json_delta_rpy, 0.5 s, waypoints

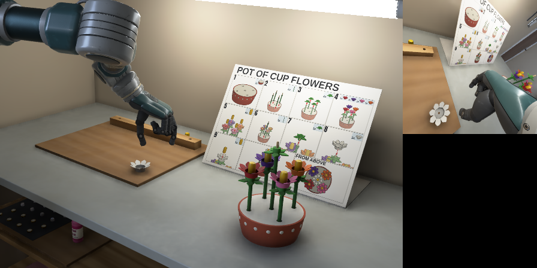R 368 -473 106, 1 -2 -100, 38 -93 2, 38, tips 15 10 124, 15 83 125, 6 44 74, -10 40 66, -22 39 59. Base. Camera -699 -898 543, 90 26 -34, 29 -96 3

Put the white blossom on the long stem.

{"arm": {"position": {"x": 13.3, "y": 54.0, "z": -45.3}, "rotation": {"roll": 0.0, "pitch": 0.1, "yaw": -1.9}, "thumb": {"thumb_x": 0.1, "thumb_y": -0.7, "thumb_z": 0.0}, "index": {"index_x": 0.0, "index_y": 0.2, "index_z": 0.0}, "middle": {"middle_x": 0.0, "middle_y": 0.0, "middle_z": 0.1}, "ring": {"ring_x": 0.0, "ring_y": 0.1, "ring_z": 0.2}, "little": {"little_x": 0.2, "little_y": -0.1, "little_z": -0.1}}}
